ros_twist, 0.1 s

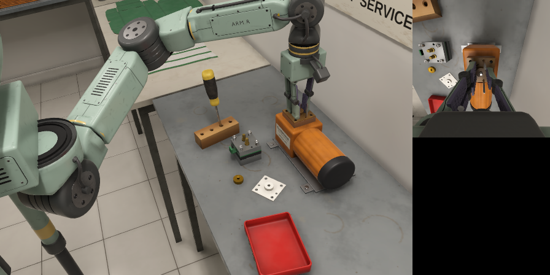R 778 70 126, 0 1 -100, 100 0 0, 20. Base. Camera 375 -552 665, 19 74 -64, 93 -34 -11

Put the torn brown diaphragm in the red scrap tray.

twist: {linear: {x: 0.002, y: -0.002, z: 0.034}, angular: {x: 0.00, y: 0.00, z: 0.00}}
gripper: {position: 0.016}
cmd_vel: {linear: {x: 0.000, y: 0.000}, angular: {z: 0.00}}
